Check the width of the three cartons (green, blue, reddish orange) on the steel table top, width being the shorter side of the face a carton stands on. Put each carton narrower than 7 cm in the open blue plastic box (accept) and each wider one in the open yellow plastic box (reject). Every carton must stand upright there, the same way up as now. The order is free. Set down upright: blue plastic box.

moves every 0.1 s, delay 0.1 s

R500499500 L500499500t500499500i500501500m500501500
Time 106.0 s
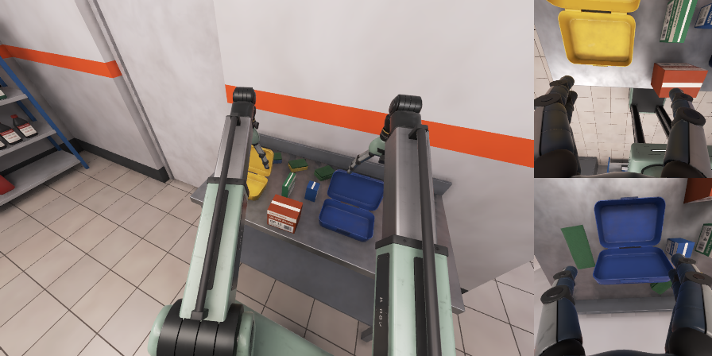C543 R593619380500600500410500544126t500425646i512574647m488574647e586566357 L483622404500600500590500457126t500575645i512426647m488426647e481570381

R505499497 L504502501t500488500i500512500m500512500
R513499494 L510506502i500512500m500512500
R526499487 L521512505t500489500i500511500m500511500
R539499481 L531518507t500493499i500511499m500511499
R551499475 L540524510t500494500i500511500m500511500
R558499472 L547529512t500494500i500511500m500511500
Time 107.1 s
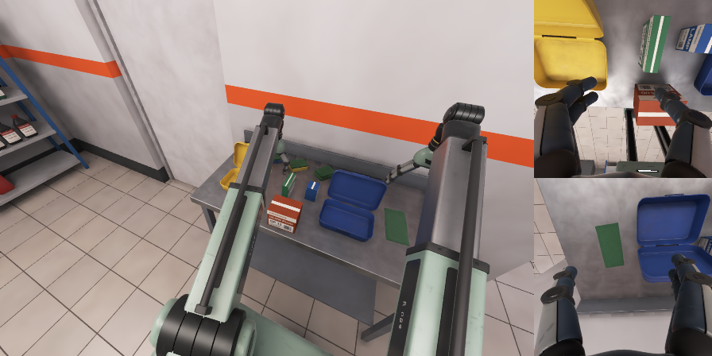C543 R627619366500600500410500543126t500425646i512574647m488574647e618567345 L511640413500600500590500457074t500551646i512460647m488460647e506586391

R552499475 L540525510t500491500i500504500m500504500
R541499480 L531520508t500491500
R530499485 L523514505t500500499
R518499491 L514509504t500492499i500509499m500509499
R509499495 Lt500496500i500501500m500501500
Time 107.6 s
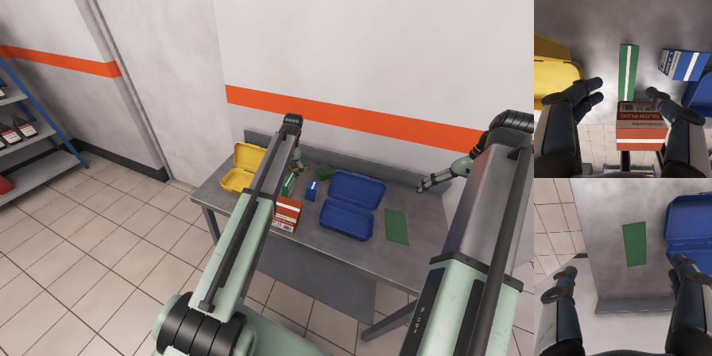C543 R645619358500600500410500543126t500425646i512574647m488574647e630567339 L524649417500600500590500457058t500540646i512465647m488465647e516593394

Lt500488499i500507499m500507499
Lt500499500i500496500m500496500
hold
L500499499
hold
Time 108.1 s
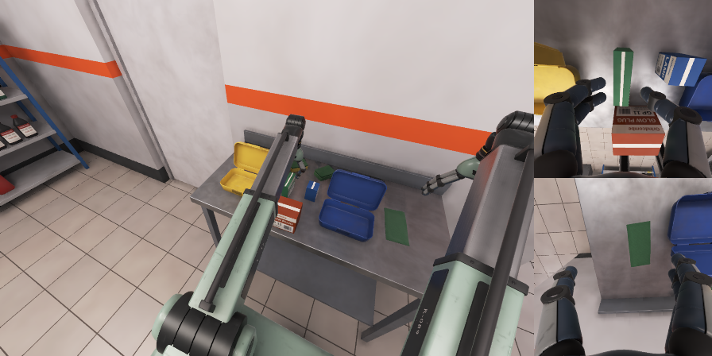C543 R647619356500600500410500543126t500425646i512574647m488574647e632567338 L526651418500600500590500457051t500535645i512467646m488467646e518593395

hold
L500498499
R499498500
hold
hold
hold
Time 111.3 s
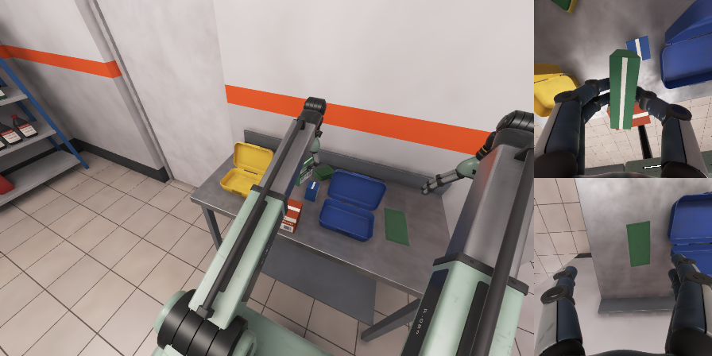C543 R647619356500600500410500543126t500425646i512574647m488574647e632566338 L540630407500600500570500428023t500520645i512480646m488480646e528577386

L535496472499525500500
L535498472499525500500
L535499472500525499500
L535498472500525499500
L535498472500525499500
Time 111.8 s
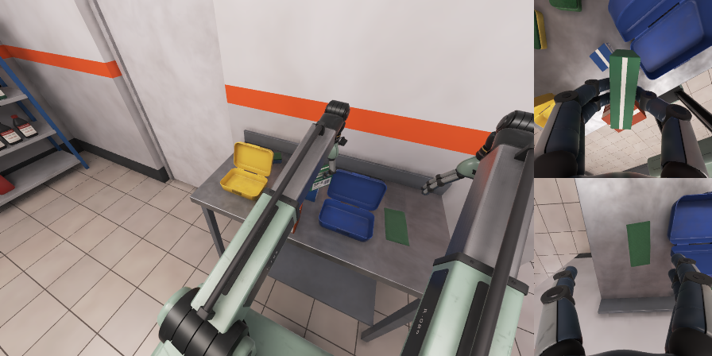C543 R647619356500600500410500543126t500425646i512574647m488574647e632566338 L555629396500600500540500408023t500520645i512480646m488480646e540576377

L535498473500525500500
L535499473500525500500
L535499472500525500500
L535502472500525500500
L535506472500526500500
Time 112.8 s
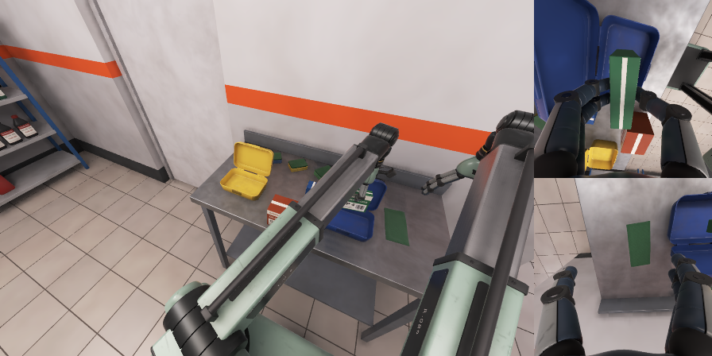C543 R643619355500600500410500543126t500425646i512574647m488574647e628566337 L579638373500600500470500405023t500520645i512480646m488480646e560582357

L515528487500512500500
L509518492
L504509496
hold
L500499500500501500500
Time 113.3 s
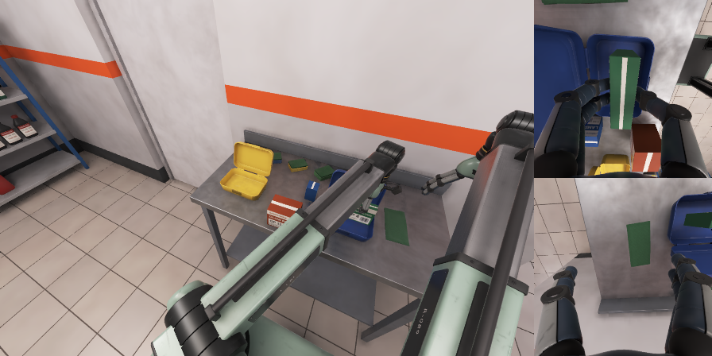C543 R643619355500600500410500543126t500425646i512574647m488574647e628566337 L585648369500600500457500409023t500520645i512480646m488480646e566591353

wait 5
L499499500
hold
hold
L499505500
L499511500
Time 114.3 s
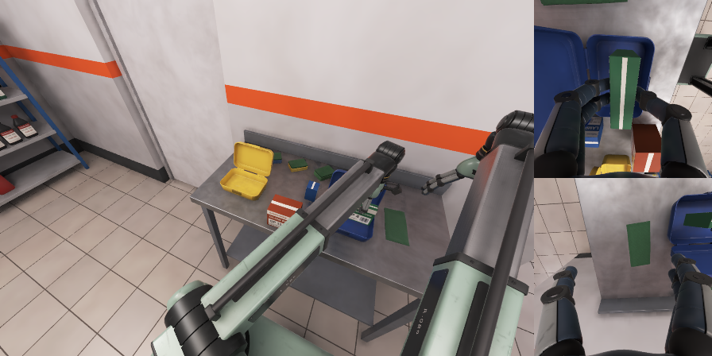C543 R643619355500600500410500543126t500425646i512574647m488574647e628566337 L585648369500600500457500410023t500520645i512480646m488480646e566592353

L499519500
L499522500501500499500
L499522499
L499520499
L499517499
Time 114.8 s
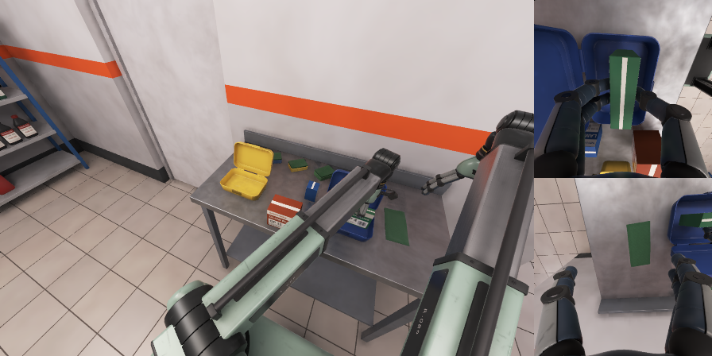C543 R643619355500600500410500543126t500425646i512574647m488574647e628566337 L585656369500600500457500410023t500520645i512480646m488480646e565598353

L500514500
L499511500
L500508500t500481492i500516494m500516494
L499505500t500493498i500506499m500506499
Lt500501500i500499500m500499500
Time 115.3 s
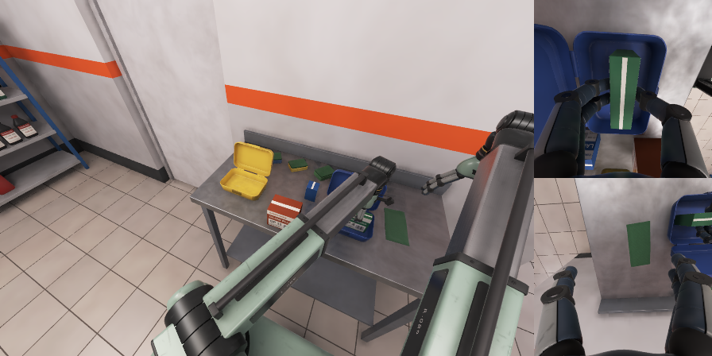C543 R643619355500600500410500543126t500425646i512574647m488574647e628566337 L585662369501600501457501410024t500520645i512480646m488480646e565603352

Lt500503500i500497500m500497500
Lt500504500i500495500m500495500
Lt500509500i500490500m500490500
Lt500509500i500492500m500492500
Lt500506500i500495500m500495500
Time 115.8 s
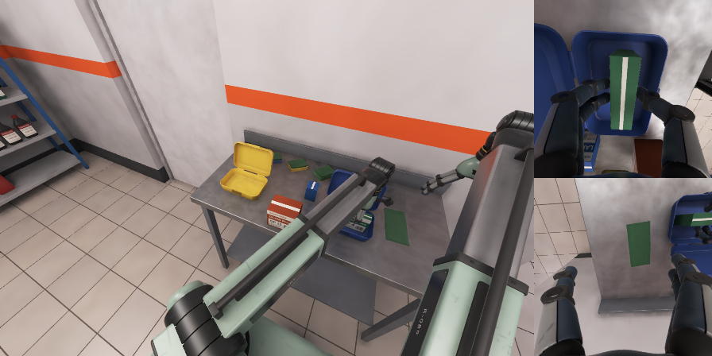C543 R643619355500600500410500543126t500425646i512574647m488574647e628566337 L585663369501600501457501410034t500526645i512474646m488474646e565604352

hold
hold
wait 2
L500490500
L498480500t500506500i500493500m500493500
L492466499499500499500t500514500i500486500m500486500
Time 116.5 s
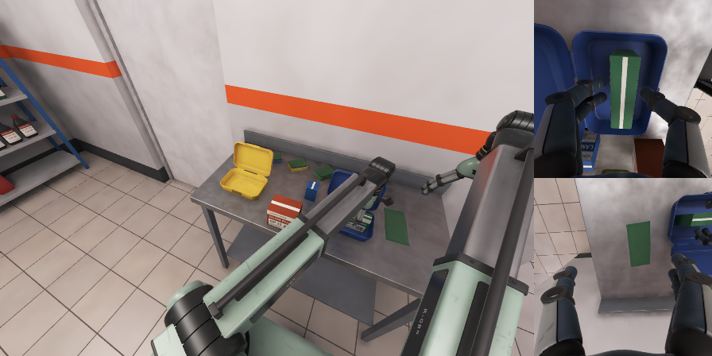C543 R643619355500600500410500543126t500425646i512574647m488574647e628566337 L585661369501600501457501410045t500532645i512469646m488469646e565603352

L481459498498500498500
L462464497497500496500
L445476496497500494500
L434490500496500492500
L431499507495500491500
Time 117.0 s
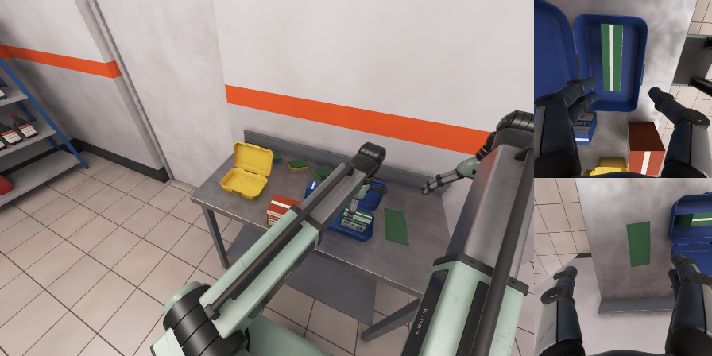C543 R643619355500600500410500543126t500425646i512574647m488574647e628566337 L572649368506600498457500410072t500545645i512456646m488456646e554593352

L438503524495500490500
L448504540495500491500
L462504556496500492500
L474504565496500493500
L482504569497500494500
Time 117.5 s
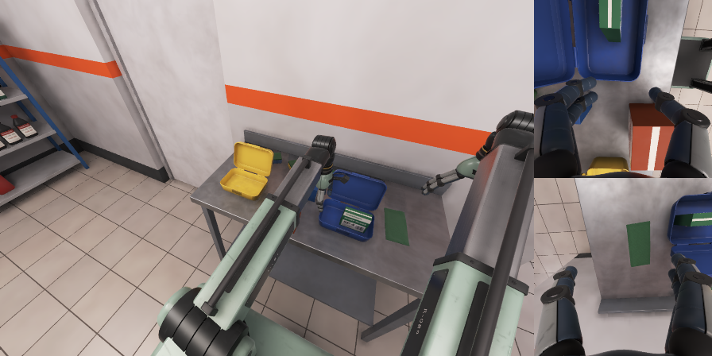C543 R646619354500600500410500544126t500425646i512574647m488574647e631566336 L554650379519598491457500410072t500546645i512456646m488456646e531594361

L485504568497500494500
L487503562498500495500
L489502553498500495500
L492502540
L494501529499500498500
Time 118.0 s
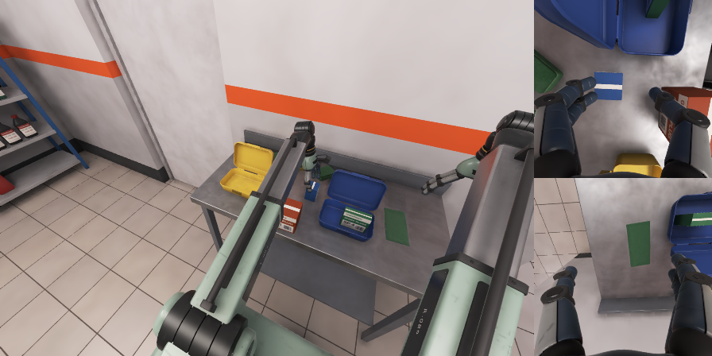C543 R647619356500600500410500543126t500425646i512574647m488574647e632566338 L549652407526596487457499410072t500546645i512456646m488456646e524597390

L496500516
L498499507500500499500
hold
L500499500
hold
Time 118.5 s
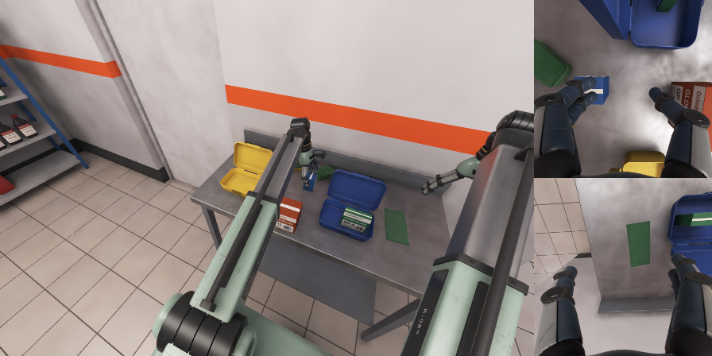C543 R647619356500600500410500543126t500425646i512574647m488574647e632566338 L548652413528595486457499410072t500546645i512456646m488456646e522597398

hold
L501498509503499501500
L502498519506498503500
L503497532510497504500
L503497539512497505500
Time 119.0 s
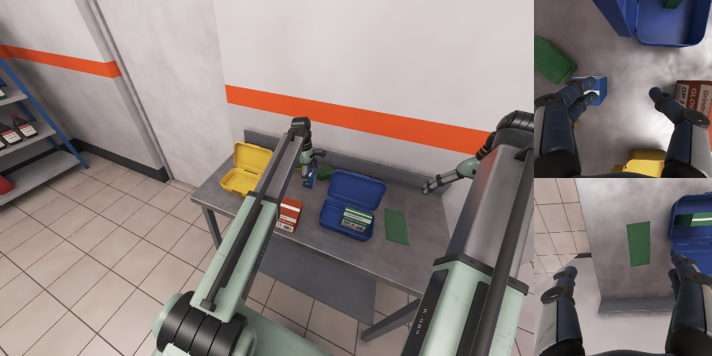C543 R646619354500600500410500544126t500425646i512574647m488574647e631566336 L548652414526596490457502410072t500546645i512456646m488456646e522596397

L503497537512498505500
L503497529510498504500
L501498517
L500498507
hold
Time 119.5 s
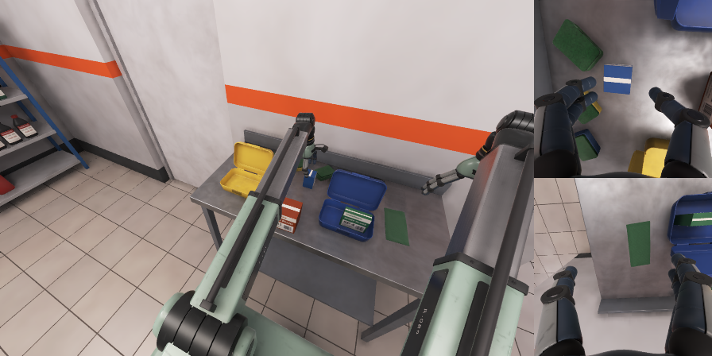C543 R647619356500600500410500543126t500425646i512574647m488574647e632566338 L549651429521598503460512409073t500546645i512456646m488456646e527595404

hold
L501506502i500499500m500499500
L503514503
L505524504
L506530504t500494500i500506500m500506500
L506530503t500488500i500512500m500512500
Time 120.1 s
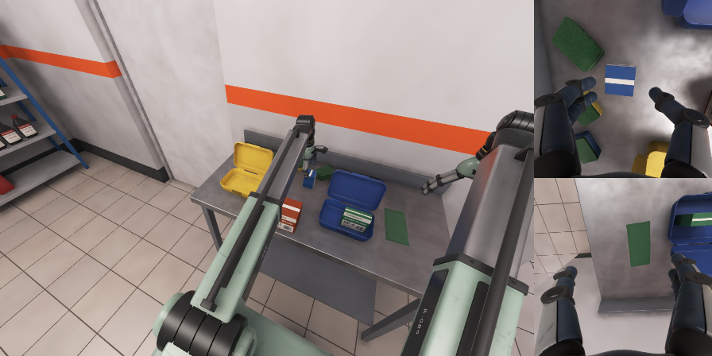C543 R647619356500600500410500543126t500425646i512574647m488574647e632566338 L550655430521598504460512409073t500546645i512455646m488455646e528598405

L505527502t500488500i500512500m500512500
L504521501t500488500i500512500m500512500
L503515500t500489500i500512500m500512500
L502509500t500489500i500512500m500512500
Lt500495499i500503499m500503499
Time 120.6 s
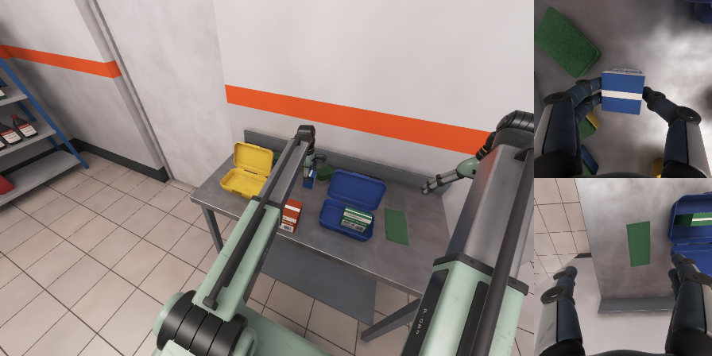C543 R647619356500600500410500543126t500425646i512574647m488574647e632566338 L552665431521598504460512409046t500532645i512469647m488469647e530607406

Lt500484495i500511497m500511497
Lt500474490i500518494m500518494
Lt500472490i500521494m500521494
Lt500471490i500522494m500522494
L500495499t500472490i500522494m500522494
L499485498
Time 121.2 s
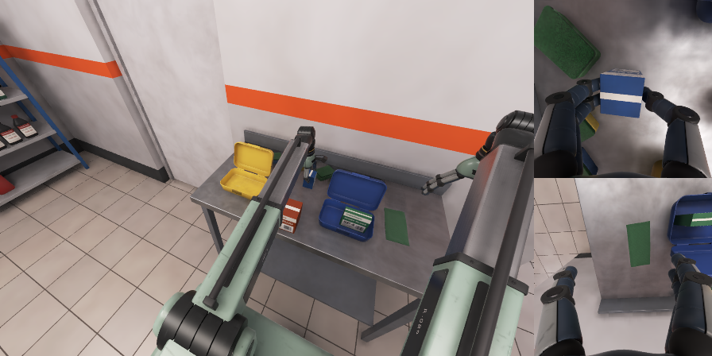C543 R646619354500600500410500544126t500425646i512574647m488574647e631566336 L552666429521598504460512409043t500530645i512470646m488470646e530608404

L498471495
L497456490
L496456476
L496467456
L496482439
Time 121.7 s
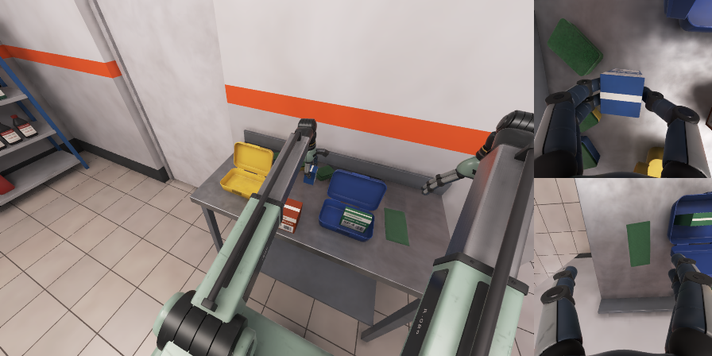C543 R647619356500600500410500543126t500425646i512574647m488574647e632566338 L552655428521598504460512409043t500530645i512470646m488470646e529598403

L495493429
L496497427
L498499426500501500500
L508499430
L522499436
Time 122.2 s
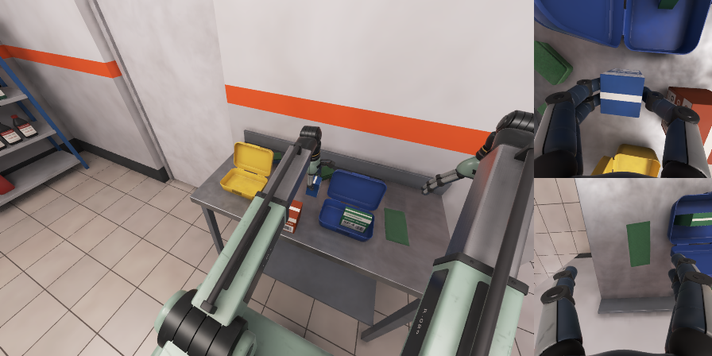C543 R647619356500600500410500543126t500425646i512574647m488574647e632566338 L550651401521598505460513409043t500530645i512470646m488470646e526595376

L536499451
L544499469
L543500485
L535500494
L523499498
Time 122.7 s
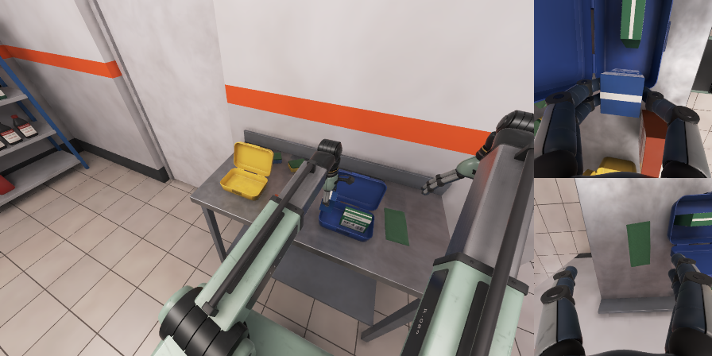C543 R646620357500600500410500544126t500425646i512574647m488574647e631567339 L563652384521598504459513410043t500530645i512470646m488470646e535596361

hold
L504499500
hold
hold
hold
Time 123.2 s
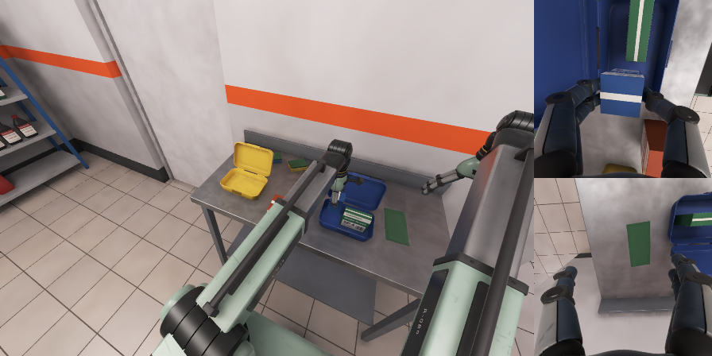C543 R646619354500600500410500544126t500425646i512574647m488574647e631566336 L569651380521598504459513410043t500530645i512470646m488470646e541595358

L500505500500501500500
L500512499
L500519499
L500522499
L500522500
L499520500
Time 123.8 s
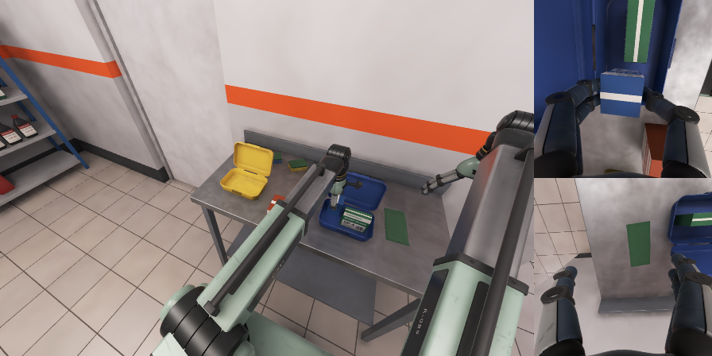C543 R647619356500600500410500543126t500425646i512574647m488574647e632566338 L570656382521598504459512410043t500530645i512470646m488470646e542600360

L499518500
L499515500
L500512500
L500509500t500479494i500517496m500517496
Lt500493498i500506499m500506499
